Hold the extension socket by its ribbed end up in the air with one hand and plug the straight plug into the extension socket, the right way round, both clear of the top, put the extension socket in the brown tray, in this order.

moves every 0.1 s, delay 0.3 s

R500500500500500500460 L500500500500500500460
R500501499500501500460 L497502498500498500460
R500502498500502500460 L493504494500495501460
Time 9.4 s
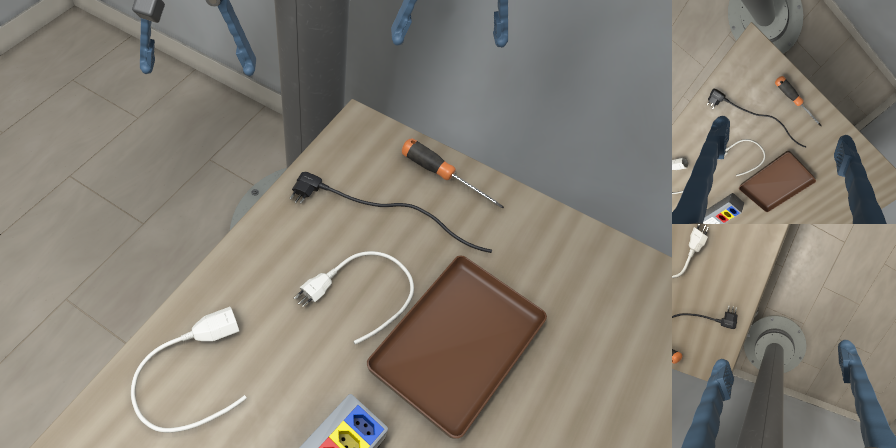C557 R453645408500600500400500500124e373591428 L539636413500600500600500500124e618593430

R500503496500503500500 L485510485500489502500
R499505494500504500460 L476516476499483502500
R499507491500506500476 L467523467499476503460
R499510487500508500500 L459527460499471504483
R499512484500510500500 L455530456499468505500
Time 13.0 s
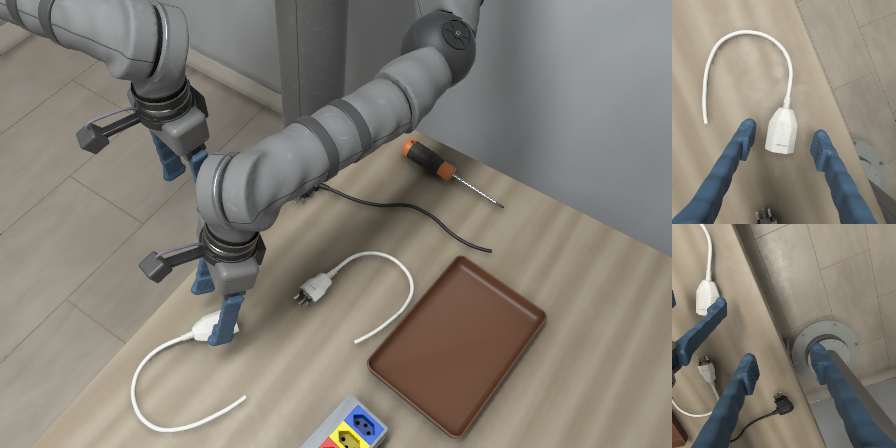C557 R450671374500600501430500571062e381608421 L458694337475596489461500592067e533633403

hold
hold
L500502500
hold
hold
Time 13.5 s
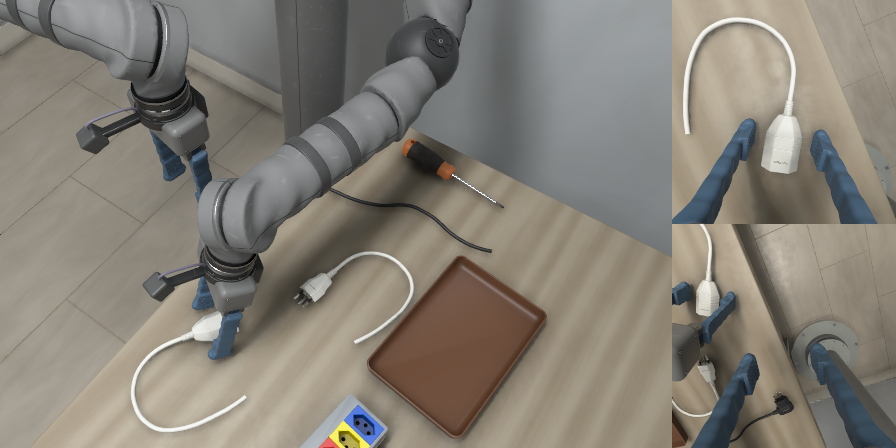C557 R450671374500600501430500571062e381608421 L457704336475596488461501592067e529636405

L500501500
L500501500500500500460
L500501500500500500460
L500501500500500500460
L500501499499500500460
L500500499499500500460
L500500499499500500490
L500500500500500500490
L501496500500500500490
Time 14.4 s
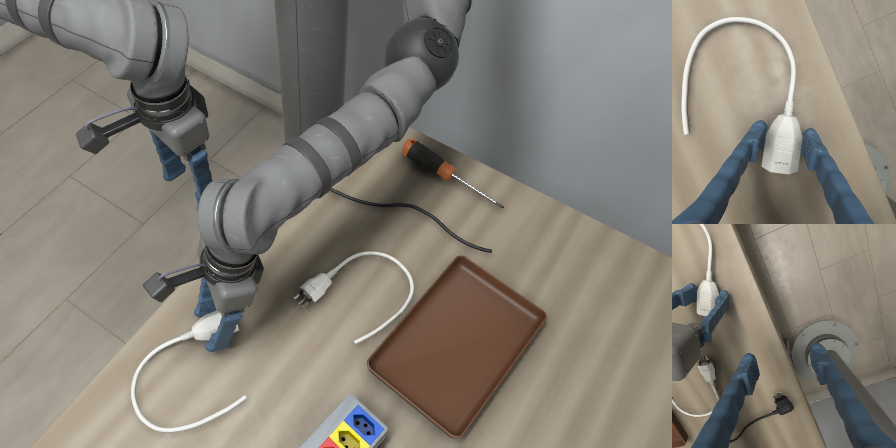C557 R450671374500600501430500571062e381608421 L456704336474596489461501592041e529636405

L502490501
L503480501
L504470502
L506460502
L508454503501499502500
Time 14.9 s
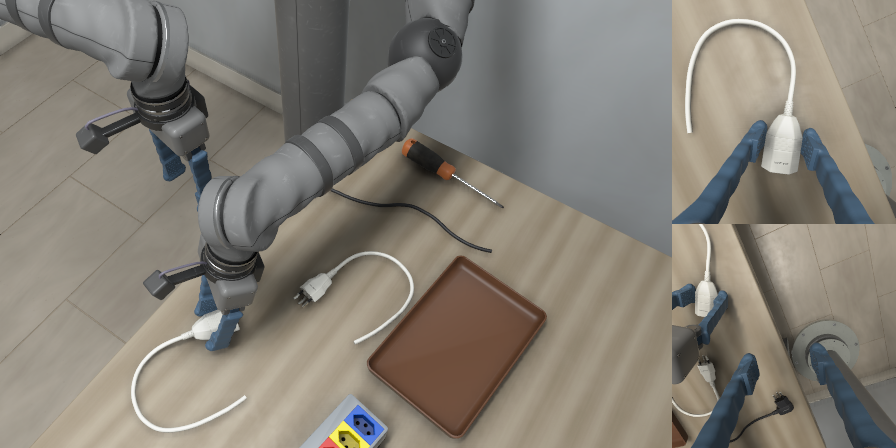C557 R450671374500600501430500571062e381608421 L457702336474596488461501592041e530636405

L512452504502497505500e529489493
L518454505503494510500
L525459505504490516500
L532463505506487522500
L535467506508486525500
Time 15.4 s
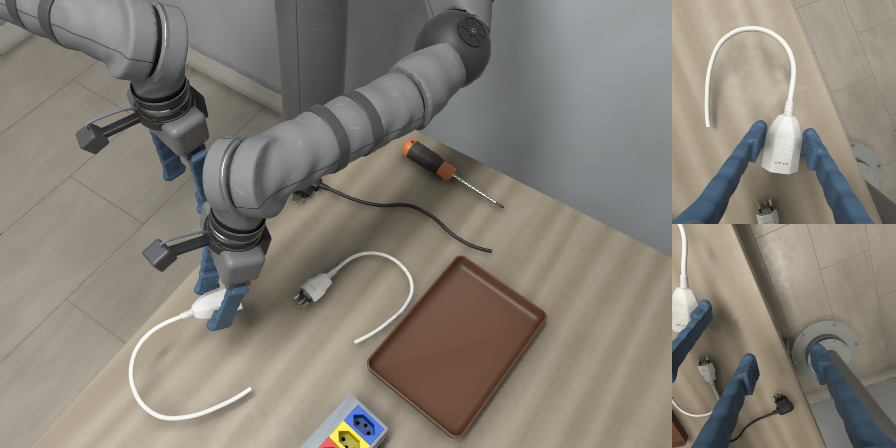C557 R450671374500600501430500571062e381608421 L460685337472595488459500591041e538631402

L537468506509486527500
L538468506510486527500
L540467506512486528500
L541466506513487529500e540532526
R501500500 L541466506515488529500e533532527
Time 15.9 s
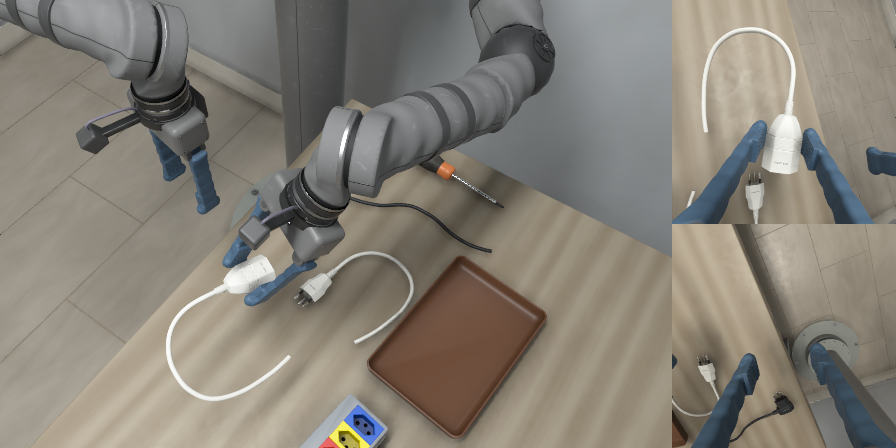C557 R450671374500600501430500571062e381608421 L473671339446583489447476581041e561638404

R506501498 L541466506516489529500
R513503496 L541466506517490529500
R527506491e524507487 L541467506517492528500
R540508487 L539468506517493527500
R553511483 L539468506518495527500
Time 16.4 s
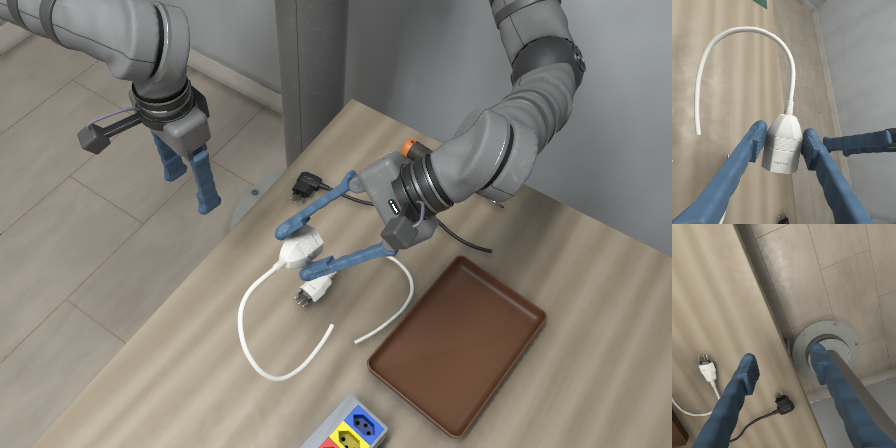C557 R451671374500600501430500571062e382608421 L490656342419558490450440562041e578650414

R561512481 L540467506519496528500
R565513479499499500500 L542466506520498528500
R566514479 L543466506520499528500
R565515479e568511488 L543465506520501528500
R561518481 L542466507520502527500
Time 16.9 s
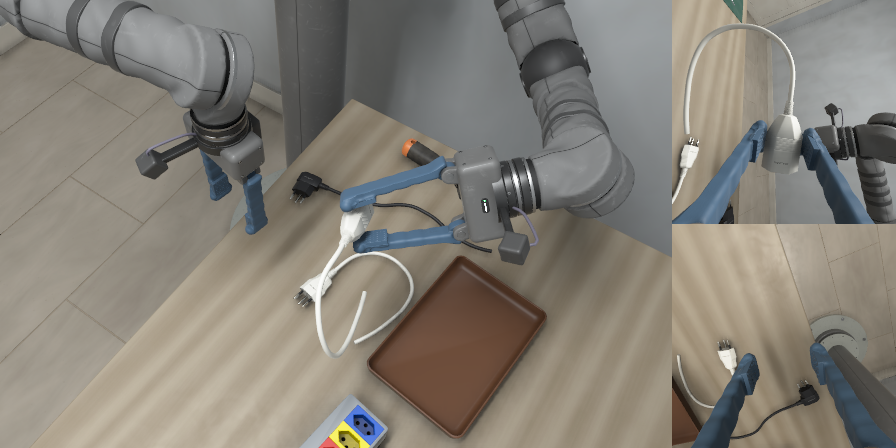C557 R470675368500600501430499571062e397611414 L506643344403525493474411539041e585658423

R552522484 L539468506518503525500e496509505
R539524487 L534473505516504521500
R524524492 L526479504512504517500
R512520495 L518485503509503512500
R505513498
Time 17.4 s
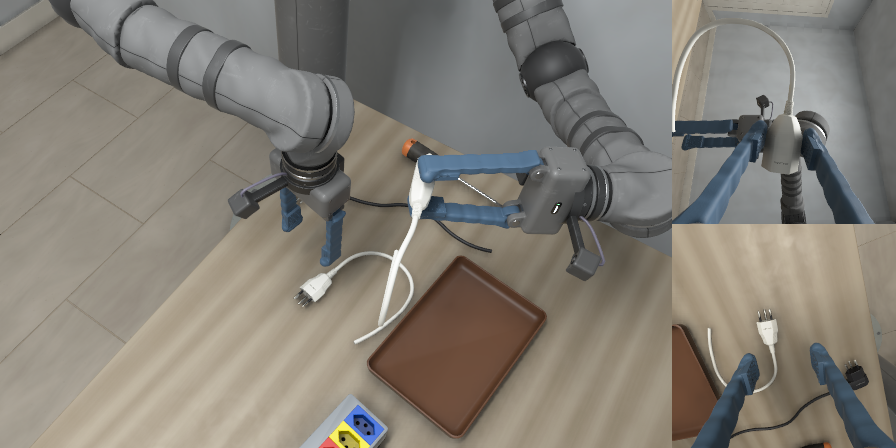C557 R494682359500600501429499571062e425614408 L524629346401489497510401511041e587662427

L504496501
hold
L500500500500500501500
L500500500
hold
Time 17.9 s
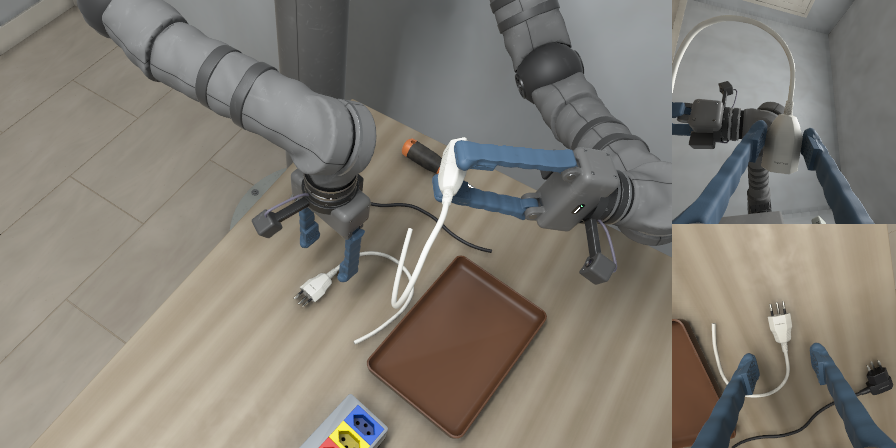C557 R499688358500600500429500571062e433618409 L530624347403477498523403501041e586664428

hold
R500504500
R500510500
R500520500
R500530500
R500536500
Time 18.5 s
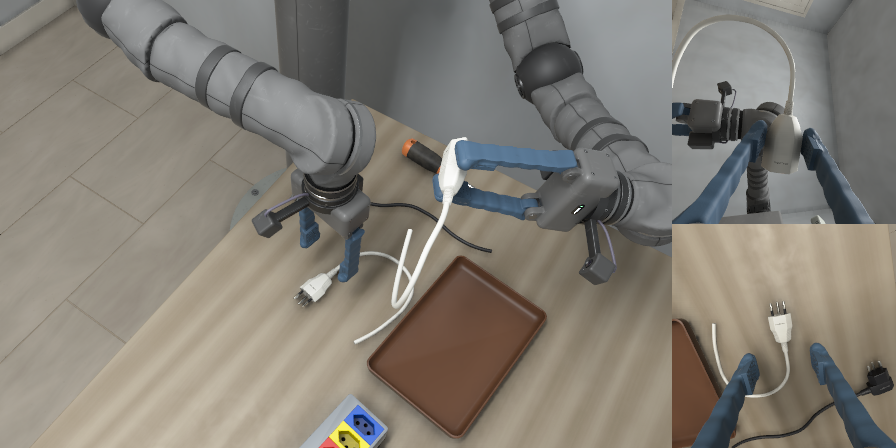C557 R499689358500600500429500571062e433619409 L530624347403476498524403501041e586664428

R500536501
R500529500
R500520500
R499511500
hold
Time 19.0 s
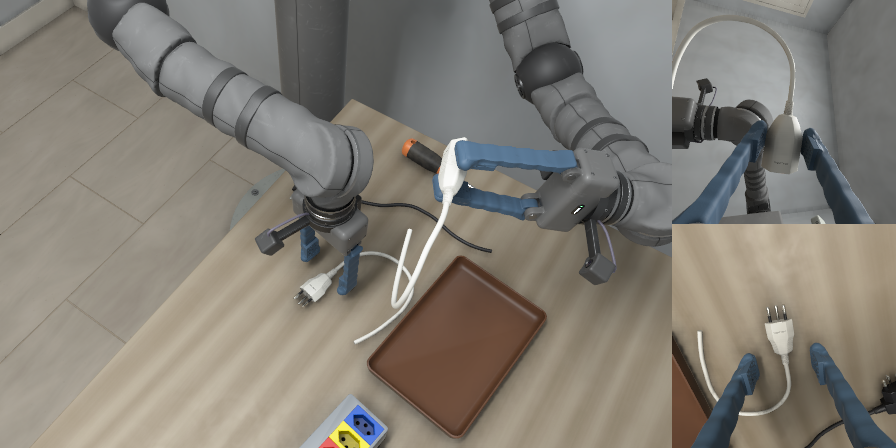C557 R499700358500600501429500571062e434625410 L530624347403476498524403501041e586664428

hold
R500501500
R500500500500500500490
R500500500500500500490
R500500500500500500490
hold
R500500500500500500490
R500500500500500500490
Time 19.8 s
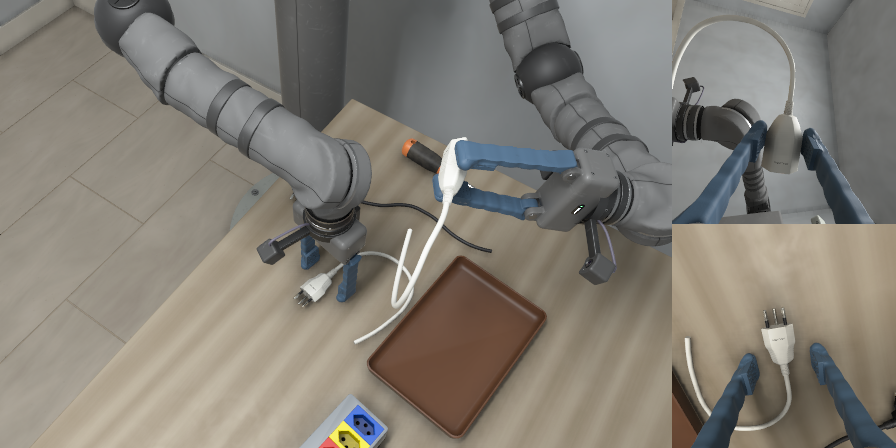C557 R499705358500600500429500571062e435627410 L530624347403476498524403501041e586664428

R500500500500500500490
R500500500500500500460
R500500500500500500460
R500500500500500500460
R500500500500500500460
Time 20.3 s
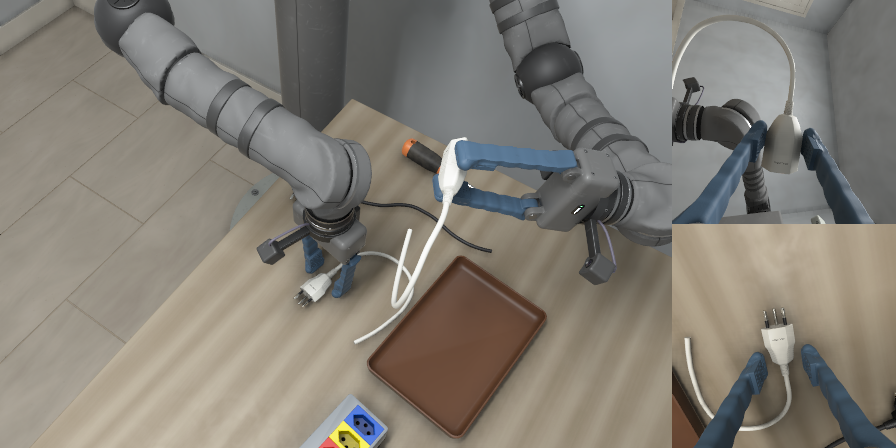C557 R499705358500600500429500571042e435627410 L530624347403476498524403501041e586664428

R500500500500500500460
hold
hold
R500499500
R500495500 L502502499500500498500
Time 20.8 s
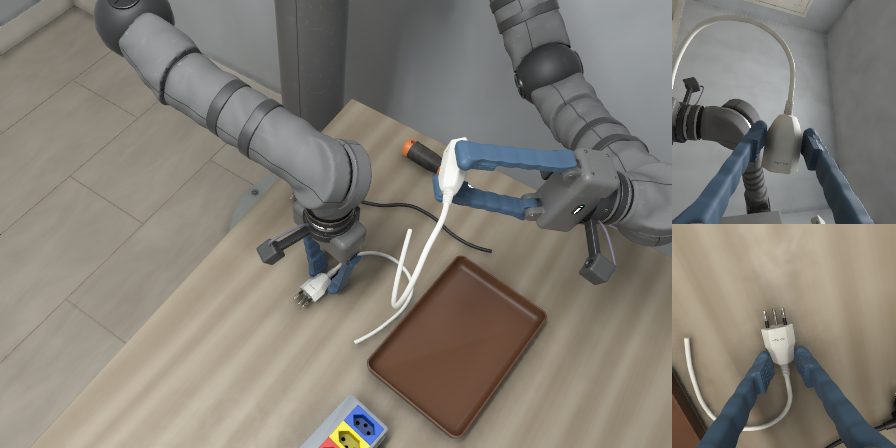C557 R499705358500600500429500571025e435627410 L530624347403476498524403501041e586664428

R501490500 L505505499501499495500
R503480501499499498500 L511511498502497491500
R506471504499498495500e486492497 L515515497503496489500
R512464507498497490500 L513513497502496490500
R519459511497495484500
R528457515495492477500
R535454519493489471500
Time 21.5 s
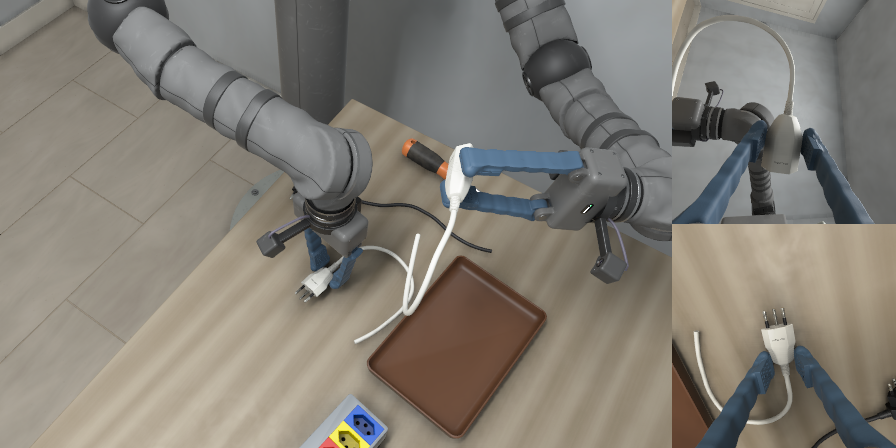C557 R500699358502600499429502570025e433625410 L533627346401484496516401499041e589662429

R540453521492488467500
R542452522490488466500e465536514
R542451523489489465500e472542517
R542451523488490465500e479546520
R542451523487490465500e486548522
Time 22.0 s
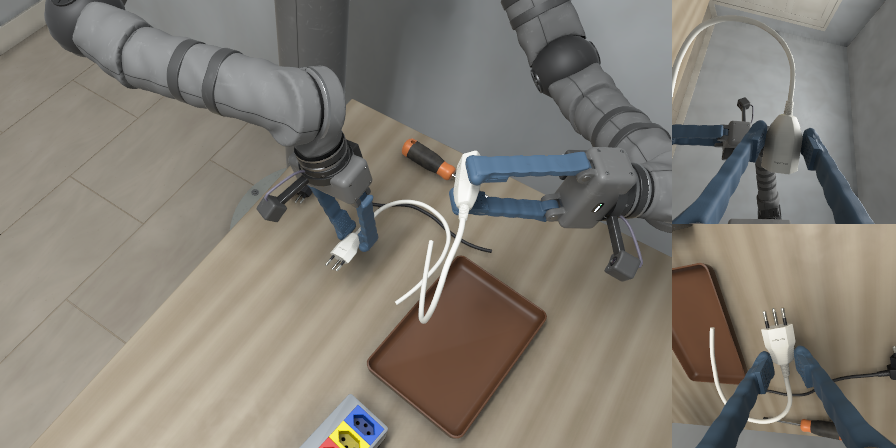C557 R511682364533594493426530560025e418628411 L534629346401489493511401499041e592661430

R542451523485491465500
R541450523484492465500
R540450523484493465500
R539451522484494466500
R538453522484496467500 L501501500501500499500
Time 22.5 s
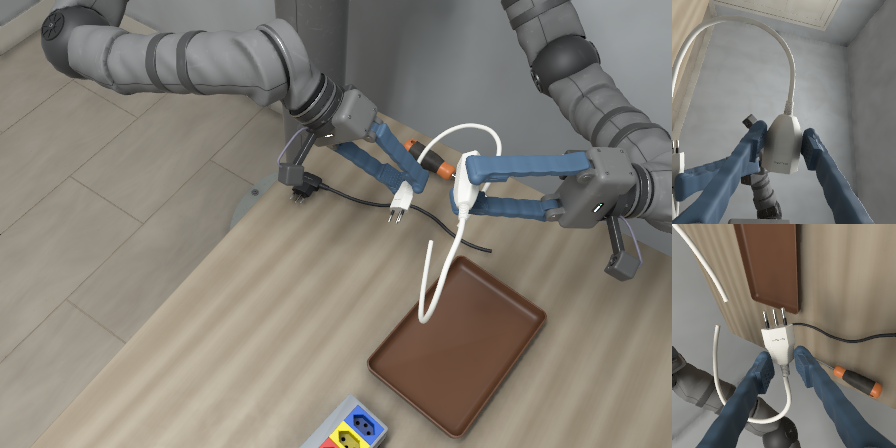C557 R529662373574566487443572540025e410645418 L534629346401489493511401499041e592661430

R535456520484497469500e528545530 L507507499502498495500
R532460519485498472500 L514514497503496490500
R525468515488499478500 L516516497503495488500
R518477511492500484500 L513513497502496490500
R510487505
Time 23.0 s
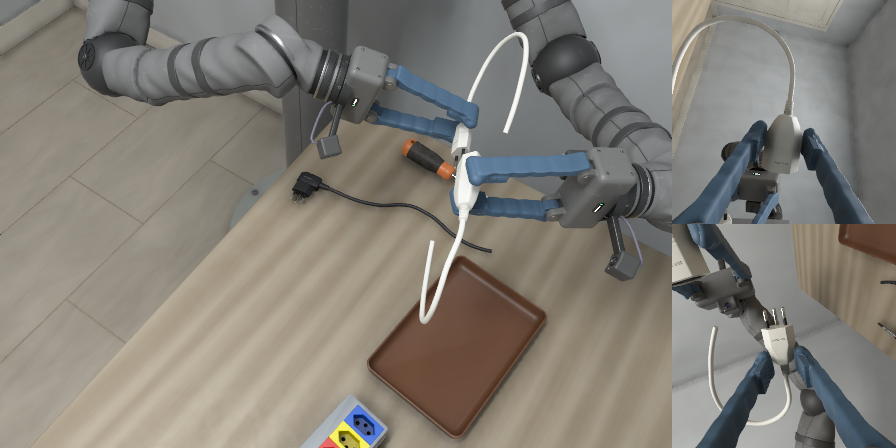C557 R545642382596523483480597517025e416664429 L535630346401490493510400498041e592661430

R505494503498500495500 L503503499
hold
hold
hold
hold
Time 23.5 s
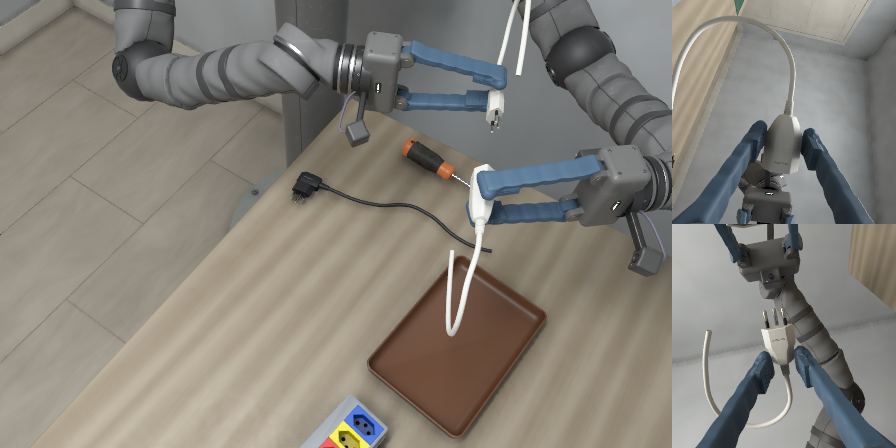C557 R552633386598500483501600505025e424672435 L539634345401502488498400496041e597659432

R499500496
R497500490
R494500481
R491501474500500499500
R489501469
R488501468501499499500
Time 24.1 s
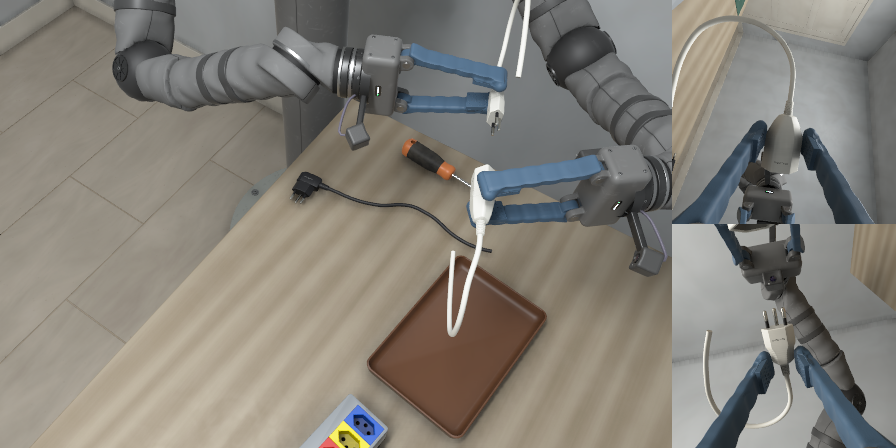C557 R552633385599499483502600505025e424671435 L540634345401502488498400496041e597659432

R490500472
R493500479
R496501488
hold
hold
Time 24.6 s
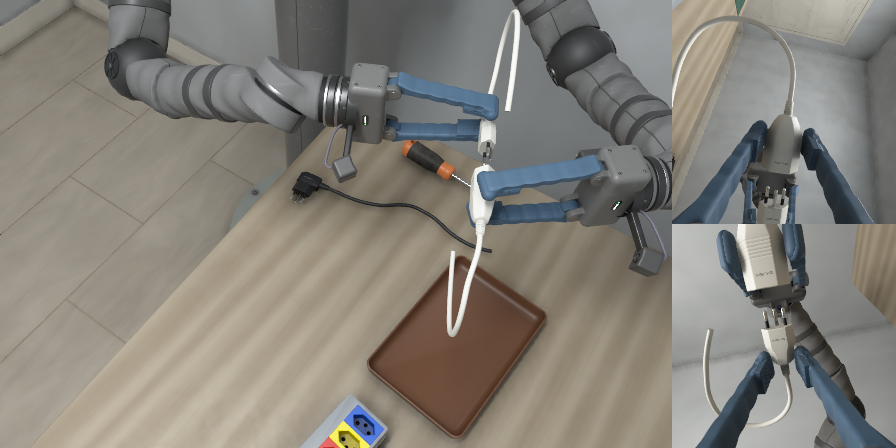C557 R547633373599498484503600505025e422668431 L539634345401502488498400496041e597659432

hold
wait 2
R500500498
R499500496
R499500495
R499500494
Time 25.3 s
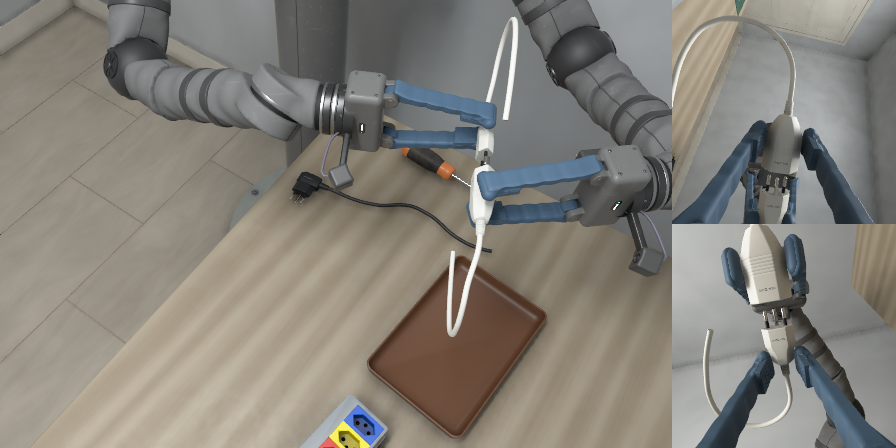C557 R547633371599498484503600505025e423667430 L539634345401502488498400496041e597659432

R499500493
R499500492499499501500
R499500493
R499500493
R499500493500500500500
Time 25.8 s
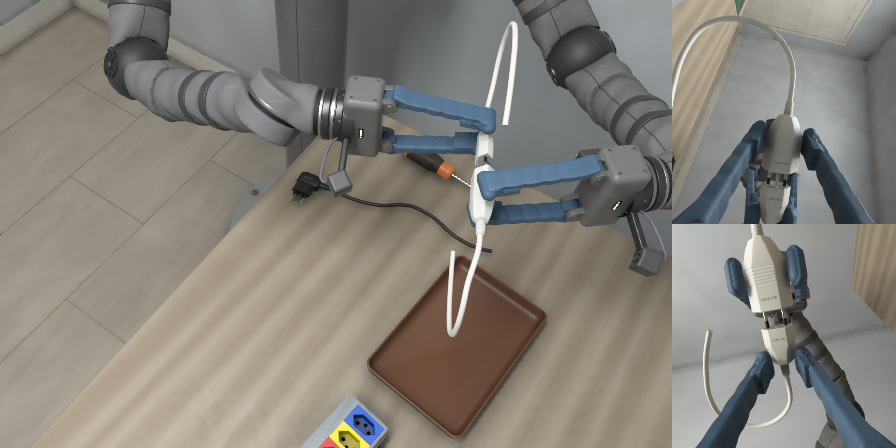C557 R546633369599498484503600505025e423666430 L539634345401502488498400496041e597659432

R499500493
R499500493
R499500493
R499500493
R499500493
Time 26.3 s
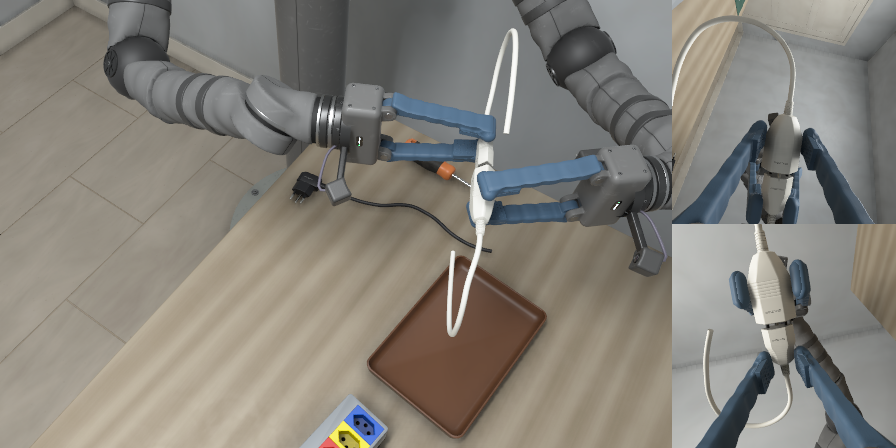C557 R546633366599498485502600505025e424665428 L540634345401502488498400496041e597659432

R498500493
R498500493
R498500493
R498500491
R498500490
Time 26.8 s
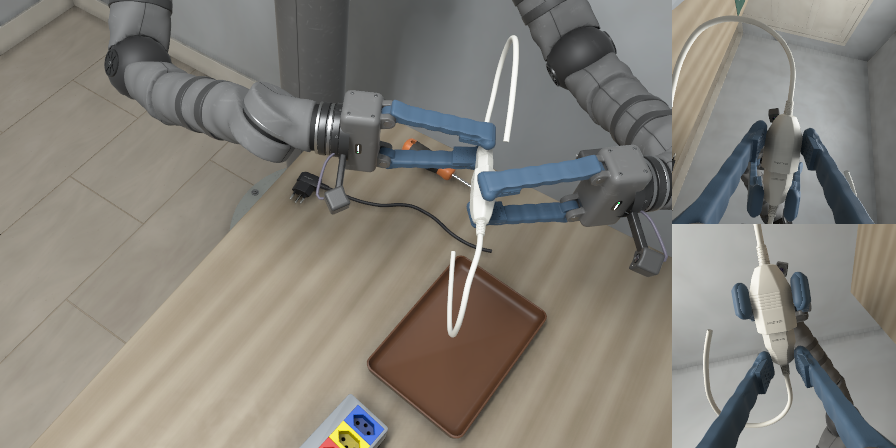C557 R545633363599498485503600505025e425664428 L540634345401502488498400496041e597659432

R498500489
R498500490
R498500490
R497500489
R497500487
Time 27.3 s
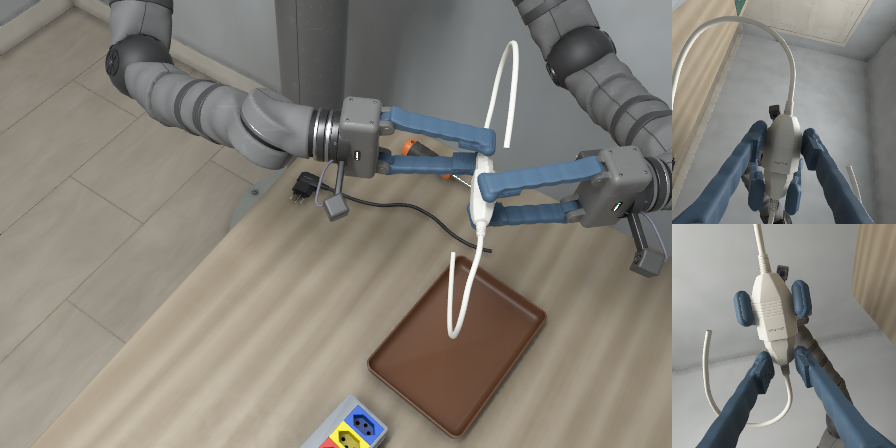C557 R545633361599498486503600505025e425663427 L540634344401503488498400496041e597659431

R496500486
R496500485
R495501485
R495501484
R494501484 L501499507500502500500
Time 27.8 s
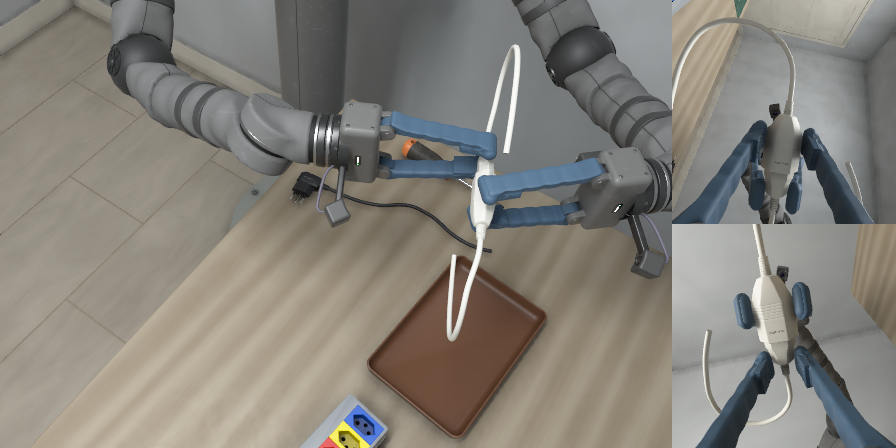C557 R545633360599498487503600506025e426662426 L540634343401503487498400496041e597659431

R494501484
R494501485
R493501483
R493501482
R493501482
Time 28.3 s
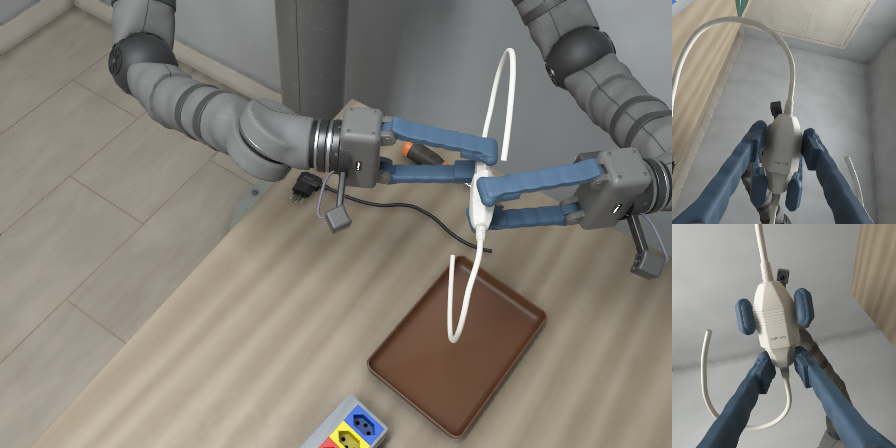C557 R545634358599498487502600505022e427661425 L539634343401503486497400496041e597659431

R500500501500500500500 L500500500500500500500
hold
hold
hold
hold
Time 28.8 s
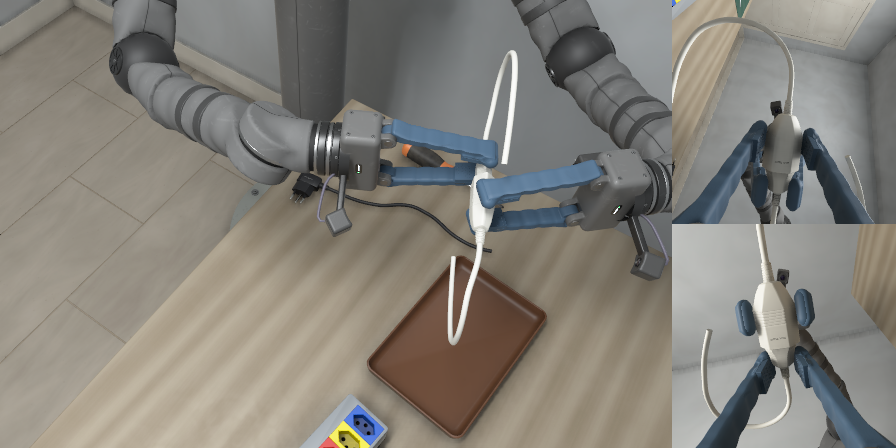C557 R545634357599498487503600506022e428660425 L539635343401503486497400496041e597659431

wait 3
R500500502
R500500503
hold
R500500503
hold
hold
